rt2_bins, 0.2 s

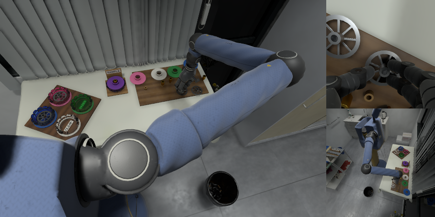R 651 -580 940, -3 5 -100, -48 87 6, 21, tips 0 -22 176, 15 21 178, -15 21 178. Base. Camera -48 -267 1908, 50 -14 -86, -16 -99 7

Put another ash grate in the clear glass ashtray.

0 128 128 128 128 128 128 217 128 128 129 128 128 128 128 128 128 128 128 128
